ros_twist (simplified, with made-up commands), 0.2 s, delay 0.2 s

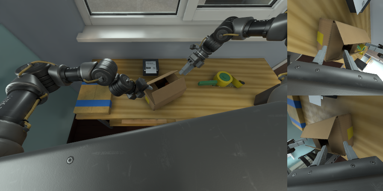R 490 -336 160, -19 58 -79, 24 -75 -61, 50. L 408 -89 153, 20 -59 -79, 25 -74 62, 51. Base. Camera 113 -12 691, 45 -9 -89, -19 -98 0

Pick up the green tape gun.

right_twist: {linear: {x: -0.026, y: -0.193, z: -0.071}, angular: {x: -0.34, y: 0.70, z: -1.39}}
right_gripper: {position: 0.056}
left_twist: {linear: {x: -0.003, y: 0.000, z: 0.004}, angular: {x: 0.00, y: 0.00, z: 0.00}}
left_gripper: {position: 0.051}
cmd_vel: {linear: {x: 0.000, y: 0.000}, angular: {z: 0.00}}
